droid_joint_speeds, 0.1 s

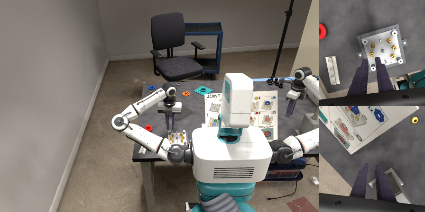R joints 156 70 -124 100 115 -115 -16, 352 -415 158, 0 0 -100, 70 -71 0, 18. L joints 133 64 -95 122 125 -107 56, 308 266 121, 0 0 -100, -13 -99 0, 18. Torso joints 210. Base. Camera -707 252 990, 82 6 -57, 3 -100 -6

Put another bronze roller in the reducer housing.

[-0.01, -0.85, -0.24, -1.11, 0.28, 0.01, -0.58, 0.71, 0.00, 0.00, 0.00, 0.01, 0.00, 0.00, 0.00, 0.86, 0.002, 0.000, 0.000, 0.00]
